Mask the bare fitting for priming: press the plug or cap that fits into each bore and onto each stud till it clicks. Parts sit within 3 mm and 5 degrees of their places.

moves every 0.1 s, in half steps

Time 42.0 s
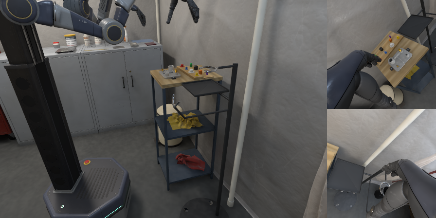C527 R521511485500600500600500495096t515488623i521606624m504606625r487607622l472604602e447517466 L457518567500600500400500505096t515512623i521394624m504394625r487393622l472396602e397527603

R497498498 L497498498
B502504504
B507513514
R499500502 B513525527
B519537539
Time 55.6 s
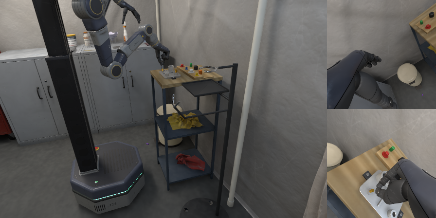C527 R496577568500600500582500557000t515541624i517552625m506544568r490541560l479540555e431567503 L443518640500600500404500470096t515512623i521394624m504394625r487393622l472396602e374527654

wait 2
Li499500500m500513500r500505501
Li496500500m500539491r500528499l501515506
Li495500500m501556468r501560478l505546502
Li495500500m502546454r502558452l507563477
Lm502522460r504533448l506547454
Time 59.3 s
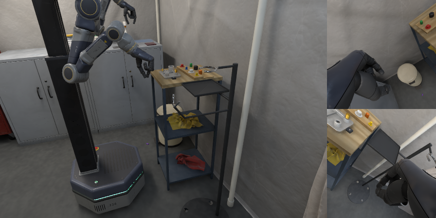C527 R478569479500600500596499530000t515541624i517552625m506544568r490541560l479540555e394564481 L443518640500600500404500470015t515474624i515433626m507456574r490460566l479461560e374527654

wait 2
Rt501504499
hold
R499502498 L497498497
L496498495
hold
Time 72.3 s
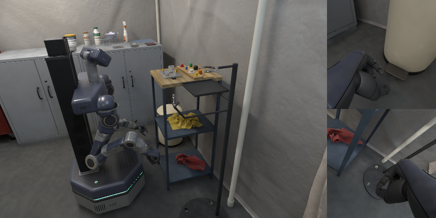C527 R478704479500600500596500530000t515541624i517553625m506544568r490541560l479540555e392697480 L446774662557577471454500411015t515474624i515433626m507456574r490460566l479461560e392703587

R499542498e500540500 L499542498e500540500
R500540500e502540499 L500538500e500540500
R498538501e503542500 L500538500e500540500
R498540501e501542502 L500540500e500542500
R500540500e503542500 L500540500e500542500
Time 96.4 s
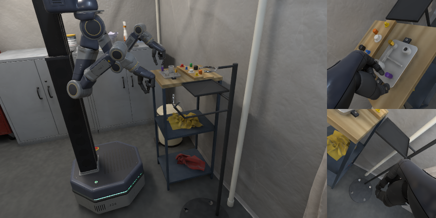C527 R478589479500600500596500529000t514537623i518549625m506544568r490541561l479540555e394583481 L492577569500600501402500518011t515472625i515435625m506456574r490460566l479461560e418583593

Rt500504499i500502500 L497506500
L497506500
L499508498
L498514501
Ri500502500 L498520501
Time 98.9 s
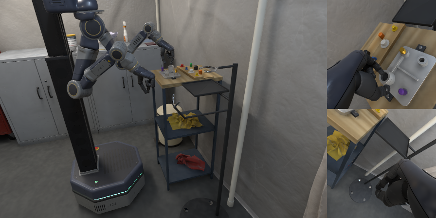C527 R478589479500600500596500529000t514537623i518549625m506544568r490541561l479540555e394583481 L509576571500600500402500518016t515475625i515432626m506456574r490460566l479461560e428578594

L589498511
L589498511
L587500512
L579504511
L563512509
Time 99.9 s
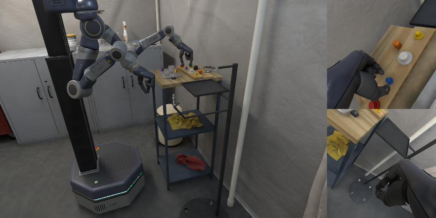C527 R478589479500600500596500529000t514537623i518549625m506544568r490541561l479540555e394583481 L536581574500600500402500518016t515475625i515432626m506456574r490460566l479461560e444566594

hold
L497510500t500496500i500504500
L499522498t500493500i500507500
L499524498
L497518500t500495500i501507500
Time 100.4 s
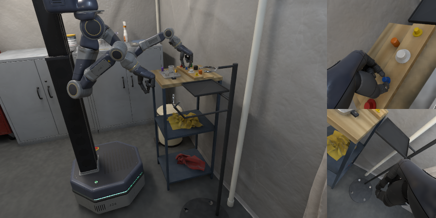C527 R478589479500600500596500529000t514537623i518549625m506544568r490541561l479540555e394583481 L536586574500600500402500518006t515468625i515439626m506456574r490460566l479461560e442567594

Ri500502500 Lt500495500i501507500
L498500501t500495500i501507500
Lt500497499i500505499
Ri500502500 Lt501491497i502510496m500501498r500500499l500500499
Ri500502500 Lt502485495i503515494m500500497r500500497l500500497
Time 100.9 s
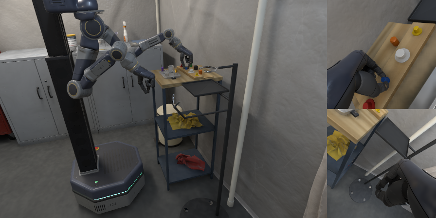C527 R478589479500600500596500529000t514537623i518549625m506544568r490541561l479540555e394583481 L537586574500600500402500518002t515467625i516443626m506456573r490460565l479461559e442568594

Ri500502500 Lt502483494i503516493m500500497
Ri500502500 L497492500t502482494i502517494m500500497r500500497l501500497
Ri500502500 L497480500m500500497r500500497l501499498
Ri500502500 L497464500t503483494m500500497l501499498
Ri500502500 L492454497i503517493m500500497r500500497l500500498
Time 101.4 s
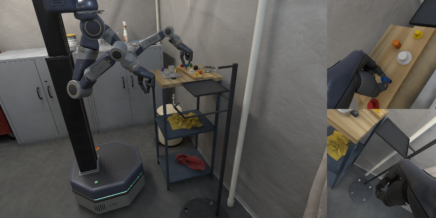C527 R478589479500600500596500529000t514537623i518549625m506544568r490541561l479540555e394583481 L536581574500600500402500518001t514466624i516444626m506456568r490460561l479460555e443566594

Rt501504499i500502500 L474454480
Ri500502500 L454460463m500500497r500499497l500500498
Ri500502500 L441476450
Ri500502500 L433490444
Ri500502500 L430498441t504483495m500499497r500499498l500499498
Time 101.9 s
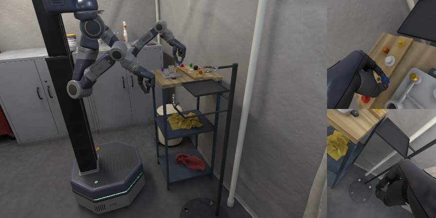C527 R478589479500600500596500529000t514538623i518549625m506544568r490541561l479540555e394583481 L522574562501600500402501518001t514466624i516444626m507456565r490459558l479460553e440569591

Ri500502500 L432500443
Ri500502500 L433500444
Ri500502500 L434502446t504483494i503516494r499498499l500499499
Ri500502500 L444506453
Ri500502500 L457510466
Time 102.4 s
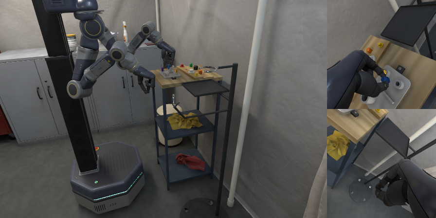C527 R478589479500600500596500529000t514538623i519549625m506544568r490541561l479540555e394583481 L506575547501600500402501518001t515465624i517443626m507455563r490457555l478458551e433575586

Ri500502500 L476516481
Rt500503499i500502500 L491518492
Ri500502500 L497512500
Ri500502500
Ri500502500
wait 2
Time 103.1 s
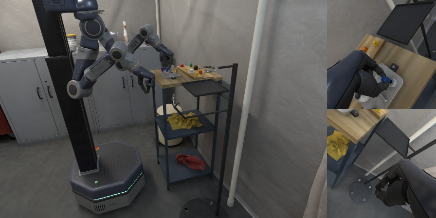C527 R478589479500600500596500529000t514538623i519549625m506544568r490541561l479540555e394583481 L504578546500600500402500518001t515465624i517443626m507455563r490457555l478458550e430577585

L500500500
L501504502
L498508501
L498510501t505484494i502517493
L498510501
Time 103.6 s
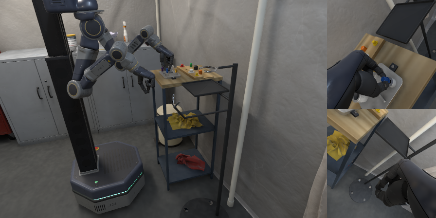C527 R478589479500600500596500529000t514538623i519549625m506544568r490541561l479540555e394583481 L504580546500600500402500518002t515466624i516444626m507455563r490457555l478458550e429578586

L498510501
L497510500
L497510500
hold
L498500501
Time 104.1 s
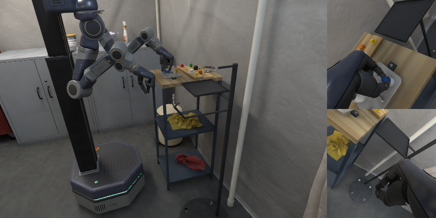C527 R478589479500600500596500529000t514538623i519549625m506544568r490541561l479540555e394583481 L504583546500600500402500518002t517466624i516444626m507455563r490457555l478458550e428579586

hold
hold
L498502501t503474490i505523489m500500501r500500501l501500501
L498508501t504466484i507531483
L497514500
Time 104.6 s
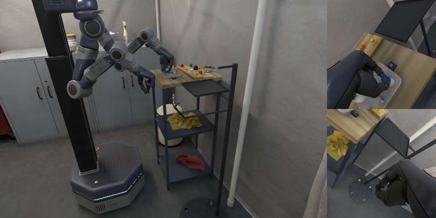C527 R478589479500600500596500529000t514538623i519549625m506544568r490541561l479540555e394583481 L504583546501600500402501518001t517466624i516445625m507455563r490457556l478458551e427579586

L497524500t504465484
L498534501t504466484m500500499r500500499
L498542501t503466484i507532482
Rt500504499 L498542501
L498538501
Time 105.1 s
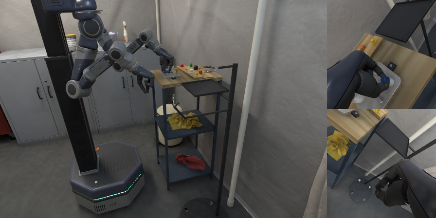C527 R477589479500600500596499530000t514538623i519549625m506544568r490541561l479540555e394583481 L504584546503600499402503518001t516466624i516446625m507455563r490457556l478458551e426579586

L498526501
L498510501
L497502500
L497496500
L497494500
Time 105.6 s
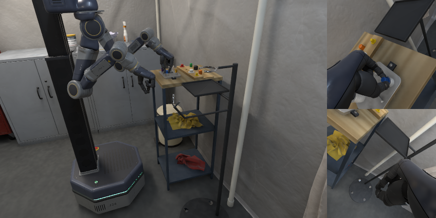C527 R478589479500600500596500529000t514538623i519549625m506544568r490541561l479540555e394584481 L504583546500600500402500518002t516467624i516446625m507455563r490457556l478458551e427579586

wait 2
L497498500t501482494i503517493
Ri500502500 Lt500501500i500501500
Ri500502500 Lt500502500i500499500
Ri500502500 L498496501t500503500i500498500
L498486501t501503499i500497499
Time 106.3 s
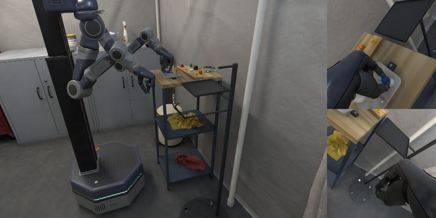C527 R478589479500600500596500529000t514538623i519549625m506544568r490541561l479540555e394583481 L504583546500600500402500518006t516469625i516443626m507455563r490457556l478458551e427579586

L500474503t500506499i499491499m500500502r500501502l500501501
L511462504t500510500i499485500m500503504r500500504l500500503
L528456505t499507500m500500505r500501505l500501504
L559466507m500502505r500503505l500501503
L587482512i500498500m500500506r500503504l501503504
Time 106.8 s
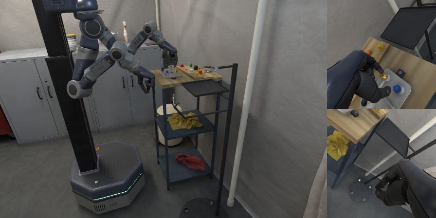C527 R478589479500600500596500529000t514538623i519549625m506544568r490541561l479540555e394583481 L512574547500600500402500518021t516478624i515428625m507456568r490459561l478459555e437573584

L598492515m500500506r500502503l501502503
L598496515r500500502l501501503
L598498515r500500502
L600500514
L597504514r500499501l500500501
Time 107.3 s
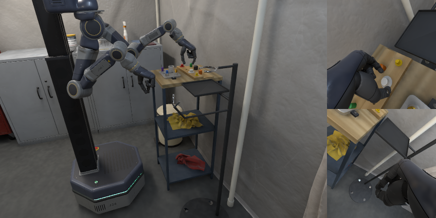C527 R478589479500600500596500529000t514538623i519549625m506544568r490541561l479540555e394583481 L540573550499600500402499518022t515479624i515428625m507456574r490460565l479461559e451557583

L590510512
L567524510
Ri500502500 L541536507
L517536504
L503526503
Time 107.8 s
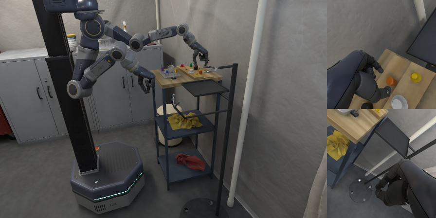C527 R478589479500600500596500529000t514538623i519549625m506544568r490541561l479540555e394583481 L556579553499600500402499518022t515479624i515428625m507456574r490459566l479461560e458545581

L497514503
hold
hold
hold
L497512500t500496500i500505500
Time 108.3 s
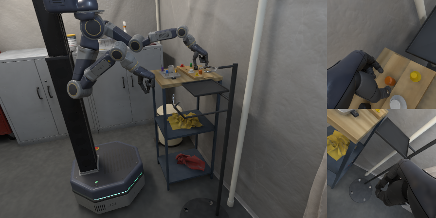C527 R478589479500600500596500529000t514538623i519549625m506544568r490541561l479540555e394583481 L556582553500600500402500518022t515479624i515428625m507456574r490459566l479461560e457547581

L496524498
L497524500t500496500i500505500
L497516500t500497500i500505500
L497508500t499497500i500505500
Lt499497500i500505500
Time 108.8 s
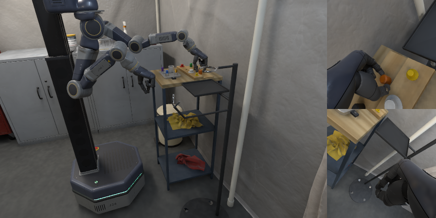C527 R478589479500600500596500529000t514538623i519549625m506544568r490541561l479540555e394583481 L556587552500600500402500518012t515473624i515436625m507456574r490459566l479461560e456548581

Lt499497500i500505500
Lt500496500i500505500
Lt501497500i501504499
Lt501490497i502510496m500500498r500500498l500499498
L497490503t502484495i503516494m500500497r500500497l501500497
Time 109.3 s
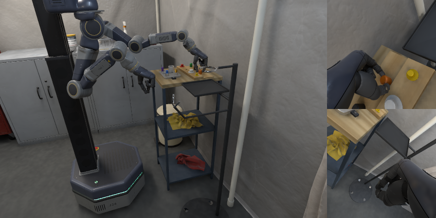C527 R478589479500600500596500529000t514538623i519549625m506544568r490541561l479540555e394583481 L556587552500600500402500518009t515471624i516439625m507456573r490459565l478461558e456548581

L497478503t502482494i503517494m500500497l501499497
L497460500t501482495m500500497r500500497l501499497
L492446499i502518494m500500497r500500497
L467440499m500500497l500500498
L439444497m500500497r500500497l500500498
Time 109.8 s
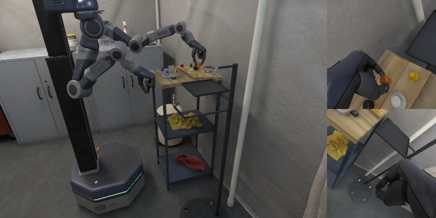C527 R478589479500600500596500529000t514538623i519549625m506544568r490541561l479540555e394583481 L553576552500600500402500518008t515470624i515440625m507456568r490460561l479460555e457548581

L414464495
Ri500502500 L398484496t502482494m500500497r500499497l500499498
L395498495
L398502493i503517493m500500497l500499498
Rt500503499 L413506494m500499498r500499499
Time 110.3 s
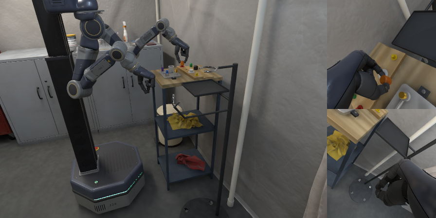C527 R478589479500600500596500529000t514538623i519549625m506544568r490541561l479540555e394583481 L525571550501600500402501518008t515470624i515440625m507456564r490459557l478459552e445565584

L431512497
L459518499
L482520500r499499499
L494514500
hold
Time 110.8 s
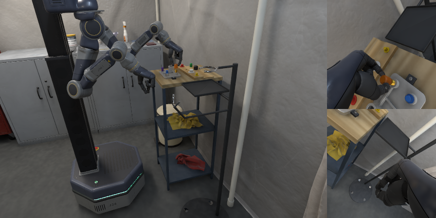C527 R478589479500600500596500529000t514538623i519549625m506544568r490541561l479540555e394583481 L518575550500600500402500518008t515470624i516440625m507455563r490457556l478459551e438571585

hold
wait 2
L498502501
L498504501
L498508501
L496510501
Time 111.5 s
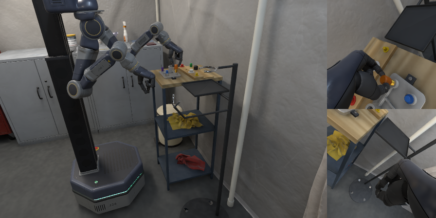C527 R478589479500600500596500529000t514538623i519549625m506544568r490541561l479540555e394583481 L518576550500600500402500518008t515470624i516440625m507455563r490457556l478459551e438571585

L496510501
L498508501
L498508501
L498508501
L497508500
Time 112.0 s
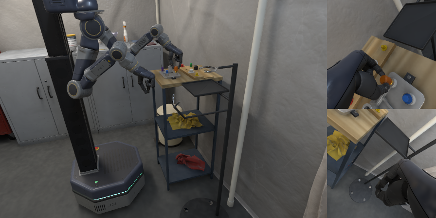C527 R478589479500600500596500529000t514538623i519549625m506544568r490541561l479540555e394583481 L518579550500600500402500518008t515470624i516439625m507455563r490457556l478459551e437573585

L497508500
L497508500
L498508501
L498506501
hold
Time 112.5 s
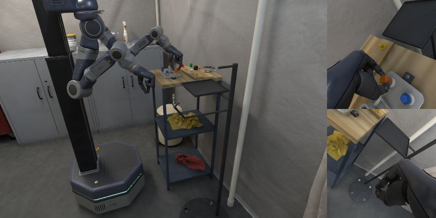C527 R478589479500600500596500529000t514538623i519549625m506544568r490541561l479540555e394583481 L518581550500600500402500518008t515470624i516440625m507455563r490457556l478459551e435573585

hold
L498498501t500491498i501509497
Lt500501500i500501500
Lt500502500i500499500
L497494500t500502500i500497500
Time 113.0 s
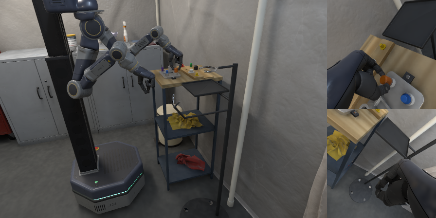C527 R478589479500600500596500529000t514538623i519549625m506544568r490541561l479540555e394583481 L518581550500600500402500518011t515472624i515438626m507455563r490457556l478459551e436573585

L496486501t500503500i500496500
L496478501t500503500
L491474502t500502500i500496500m500500502r500501502l500501501
L484474503m500501506r500501504l501503503
L476484505l501502505
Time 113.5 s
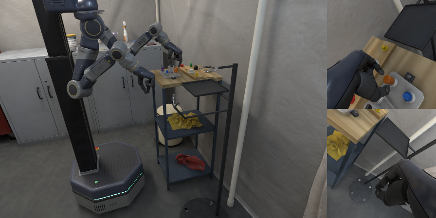C527 R478589479500600500596500529000t514538623i519549625m506544568r490541561l479540555e394583481 L516576550500600500402500518016t515475624i515433625m507455566r490458558l478460552e437572585

L470498508i500499500m499500506r500501506l500501503
L478508506m499500505l500500502
L490512504m500501504r500501505l500499503
L497516503m500501503r500500502
L498522501m500500502r500500502l500500503
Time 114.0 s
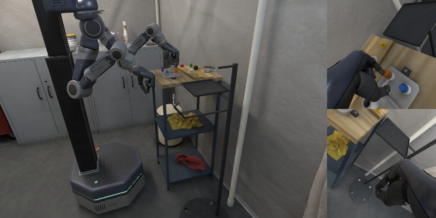C527 R478589479500600500596500529000t514538623i519549625m506544568r490541561l479540555e394583481 L512577551501600500402501518016t515475624i516432625m506457573r490460565l478461557e434575586

L498530501i499499500
L496538501l501500501
Rt501504499 L494538502i499497501l501500501
L494534502i499496502
L494520502i499495502
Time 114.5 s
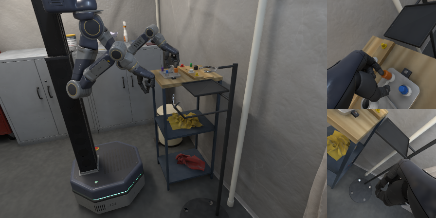C527 R478589479500600500596500529000t514538623i519549625m506544568r490541561l479540555e394583481 L513578551504600499402505518015t515475624i515434624m506457574r490460566l479461560e432576586

L494504502
L497492503i500495502
L498482501i500495502
L497482500i500498500
Rt500503499 L494490500i500502499
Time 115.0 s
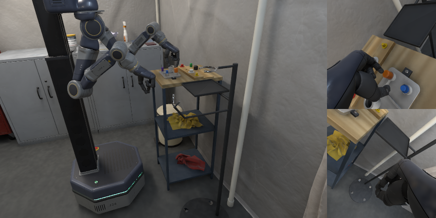C527 R478589479500600500596500530000t514538623i519549625m506544568r490541561l479540555e394583481 L512576551500600500402500518019t515475624i515428626m506456574r490460566l479461560e435574586

Li500503499
L498498501
hold
Li500501500
hold
L498500501
hold
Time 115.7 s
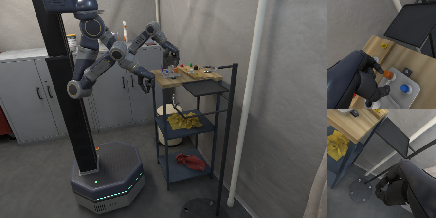C527 R478589479500600500596500529000t514538623i519549625m506544568r490541561l479540555e394583481 L512575551500600500402500518017t515475624i515431626m506456574r490460566l479461560e435574586

Ri499501500
hold
Ri500501500
L500496506t500501500i500498500
L503490513
L511490528i500499500
L518494545
